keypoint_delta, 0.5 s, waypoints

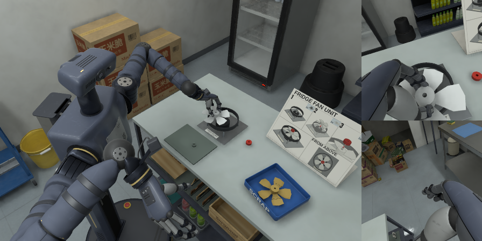R -1 642 353, 73 66 18, 10 16 -98, 96, tips 15 -12 123, 21 106 124, 4 106 125, -13 107 122, -28 104 102. L 149 1009 1110, 30 91 -30, -70 0 -71, 30, tips 15 -23 124, 24 -67 126, 6 -67 125, -10 -42 56, -22 -41 51. Base. Camera 1961, -3 69 72, 100 4 0

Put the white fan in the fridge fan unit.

R500500500 L538518526542501534500500528t501484497i499508498m501507498r500500500l500500500 B500500500
